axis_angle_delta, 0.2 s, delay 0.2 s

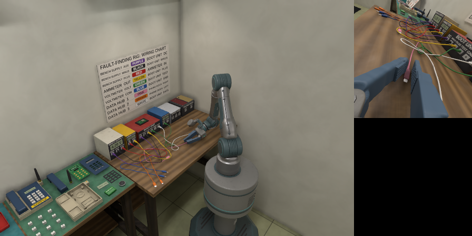R 393 -22 22, 37 84 -40, 93 -34 14, 13. Base. Camera -512 1146 1087, 56 -66 -51, -77 -64 -1

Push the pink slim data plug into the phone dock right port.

position: 0.0 0.0 -0.6; rotation: 0.76 0.65 0.00 0.1; gripper: 0.9
base: 0.0 0.0 0.0
